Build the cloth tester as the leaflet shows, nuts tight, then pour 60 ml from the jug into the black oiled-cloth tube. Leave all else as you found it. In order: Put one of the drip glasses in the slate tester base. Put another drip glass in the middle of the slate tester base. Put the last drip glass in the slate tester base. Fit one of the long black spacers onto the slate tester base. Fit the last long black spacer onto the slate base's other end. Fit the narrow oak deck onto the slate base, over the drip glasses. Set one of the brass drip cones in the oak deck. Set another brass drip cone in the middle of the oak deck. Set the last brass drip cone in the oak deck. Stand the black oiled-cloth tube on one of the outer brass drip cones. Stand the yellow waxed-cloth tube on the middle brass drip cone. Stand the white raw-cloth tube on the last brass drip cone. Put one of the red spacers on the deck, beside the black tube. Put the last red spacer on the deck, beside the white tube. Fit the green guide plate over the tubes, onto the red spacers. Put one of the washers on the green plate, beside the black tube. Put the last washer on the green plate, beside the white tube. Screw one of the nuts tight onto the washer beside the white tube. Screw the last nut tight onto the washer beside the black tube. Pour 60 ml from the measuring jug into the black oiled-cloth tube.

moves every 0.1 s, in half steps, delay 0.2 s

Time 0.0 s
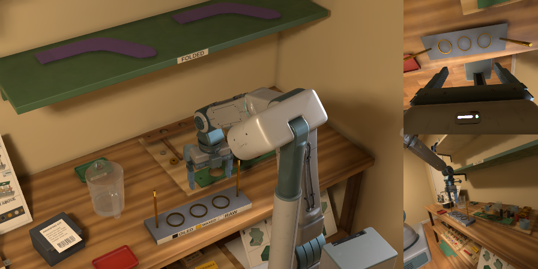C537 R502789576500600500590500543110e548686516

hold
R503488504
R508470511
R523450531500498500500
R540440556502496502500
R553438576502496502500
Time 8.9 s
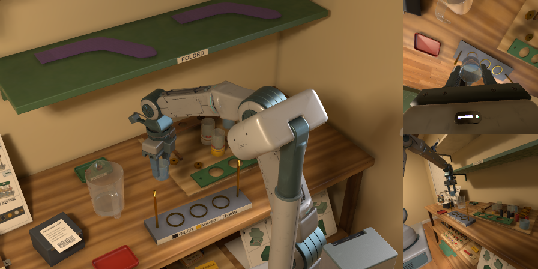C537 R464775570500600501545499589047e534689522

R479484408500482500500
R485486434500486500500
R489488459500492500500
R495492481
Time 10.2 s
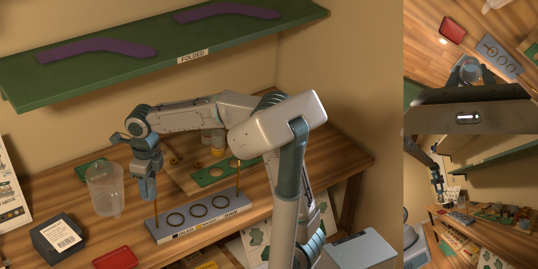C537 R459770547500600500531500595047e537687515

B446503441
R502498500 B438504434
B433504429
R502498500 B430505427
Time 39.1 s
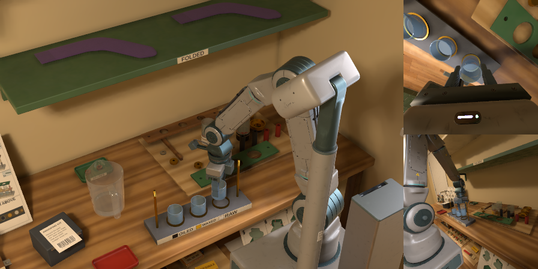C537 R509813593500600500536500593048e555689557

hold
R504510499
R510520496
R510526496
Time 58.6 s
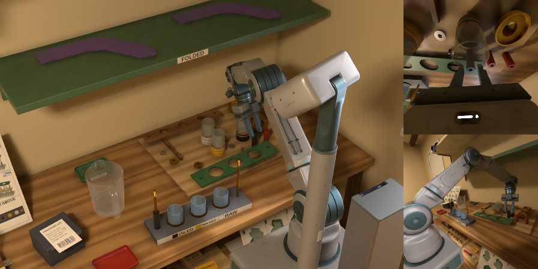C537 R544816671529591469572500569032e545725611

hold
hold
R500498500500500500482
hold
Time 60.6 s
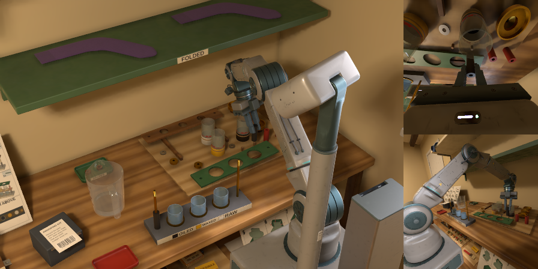C537 R543809668529591470572500570019e545720608

R465462400500494500500
R465464402498494500500
R467464402498494500500
R467462402498494498500
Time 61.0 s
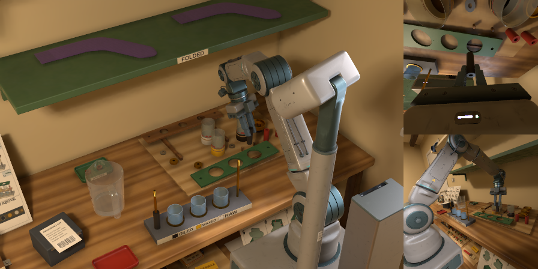C537 R537801650531591472569500573019e545707593

R467458402500494498500
R468450406500494500500
R469444410498494500500
R472436416498494500500
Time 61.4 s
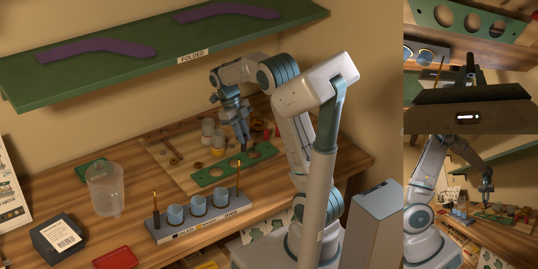C537 R531793630532591473565499576019e547697578

R473434421
R476438429500496500500
R480448439498496500500
R484466454
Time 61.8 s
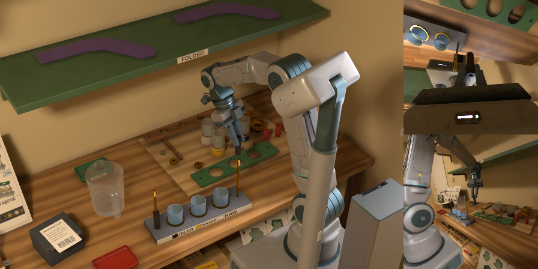C537 R524779611533591474562500578019e555690562

R489482469498498500500
R495494485
R497498494
hold
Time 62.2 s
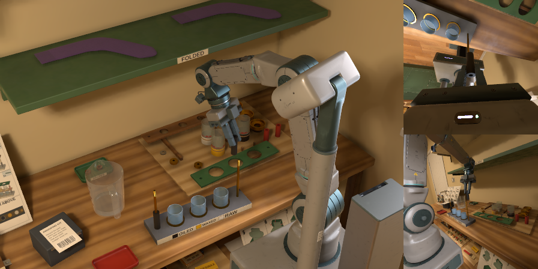C537 R522773603533591474561500580019e558688558

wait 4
R502500500
R505502495
R509502492502500500500
R509502492
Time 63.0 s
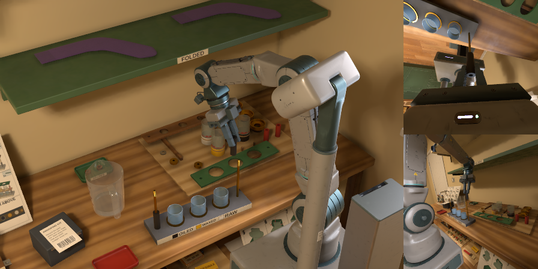C537 R522773602534591474560500580019e558688557

R509500492
R509502492
R509502492
R509502492
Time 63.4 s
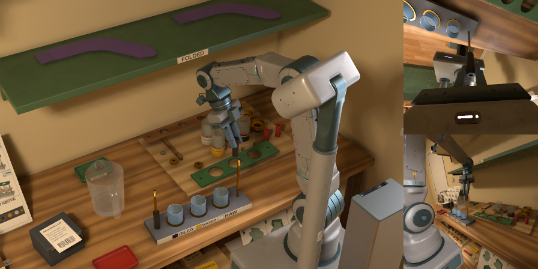C537 R523773600534591475560500580019e560687556

R509504492
R507506493
R503508495
R502510500
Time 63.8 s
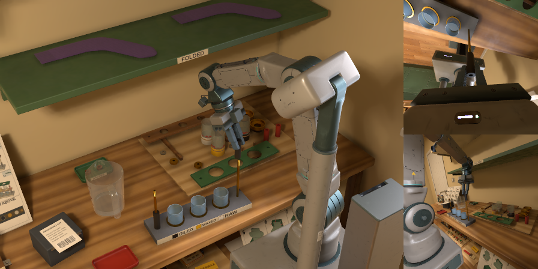C537 R525774599534591475560500580019e561687555

R500512500
R500512500
R500512500
R500512500502500498500
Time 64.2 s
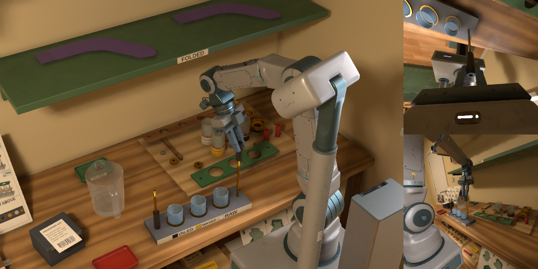C537 R525776598534591475560500580019e561687555

R500512498
R497512496
R500512498502500500500
R500512498
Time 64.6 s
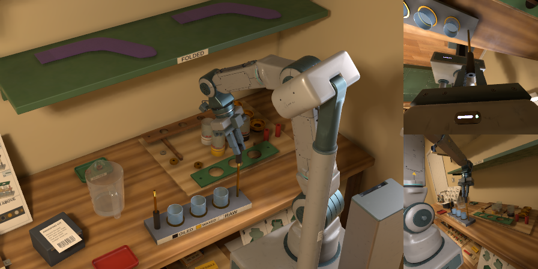C537 R525778598535591476560498580019e560687556

R500512498
R498512498
R498512500
R498512500
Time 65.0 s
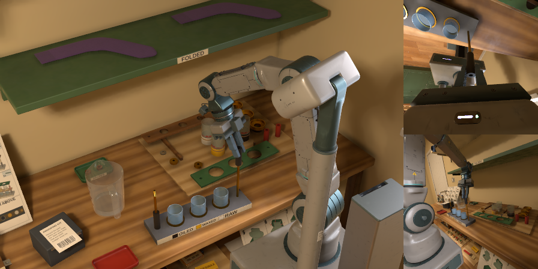C537 R525781598535591477560497580019e559687556

R500510498
hold
hold
hold
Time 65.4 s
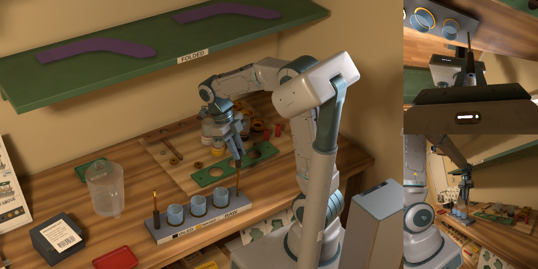C537 R525783598535591476560497580019e558688557

R500518500498500500500
R500538502496500503500
R500564502
R500580502
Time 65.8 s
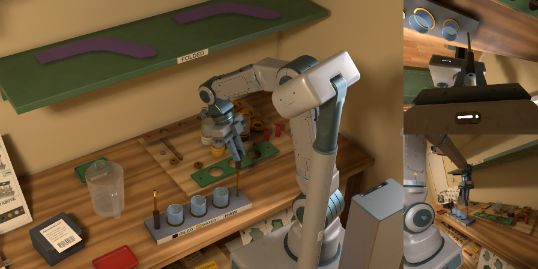C537 R525785598535591476560498580019e558688557

R500588500
R500588500
R500580500
R500568500e460522527
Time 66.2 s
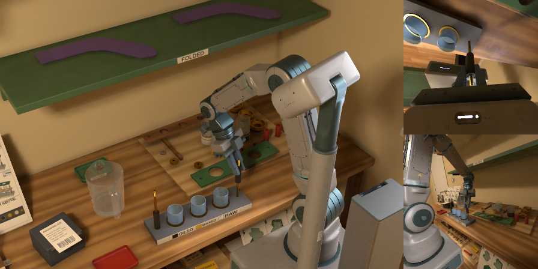C537 R525801598534591475560499580019e552691563

R500550500
R500532500500500500500
R500516500
hold
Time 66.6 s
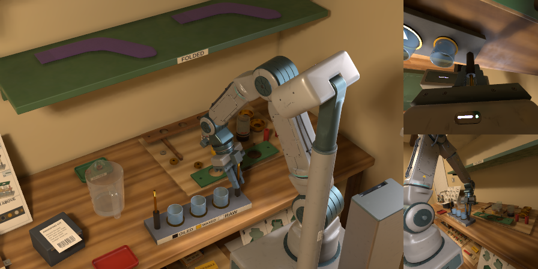C537 R525814598534591475560499580018e544695569

hold
hold
hold
R500498500500500500511
hold
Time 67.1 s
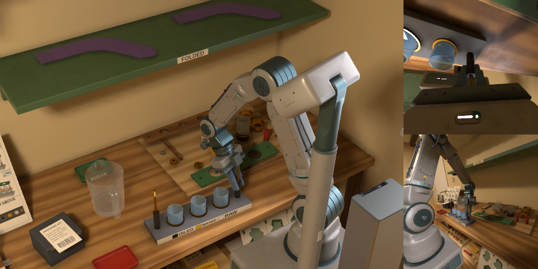C537 R525815598534591475560499580018e543696570

hold
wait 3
R500480500
R500454500
R500422500
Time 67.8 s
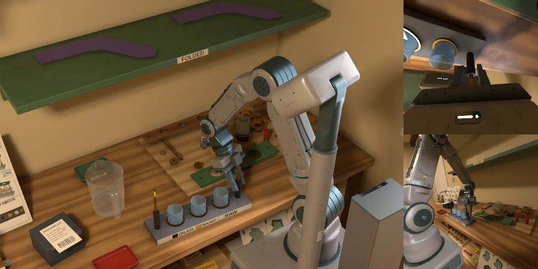C537 R525815598534591475560499580029e543695570

R500400502
R493388507500496500500
R486390514502494502500
R476412526502490502500
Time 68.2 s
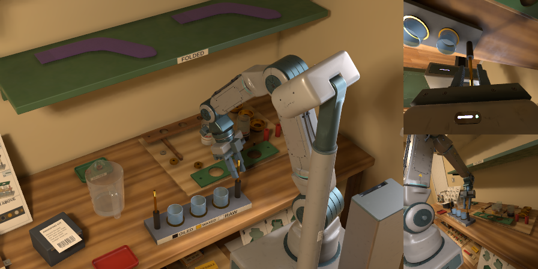C537 R525796599534591476560499580029e553690562

R468444540505484503500
R453490559505476505500
R440526575507472507500
R435552584508468509500
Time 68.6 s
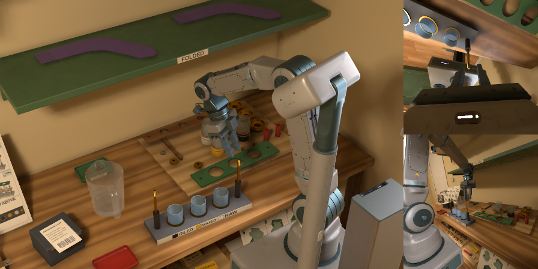C537 R519783606534592482551498586029e553690561

R436562588508466509540
R438562591508466511540
R439556597510466511523
R442550601508464513500
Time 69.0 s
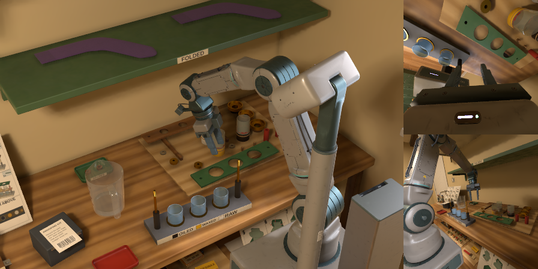C537 R506794624531595494531496595069e541697572

R442546603508462513500
R445544607507464515500
R447540610507464515500
R452536611505462515500
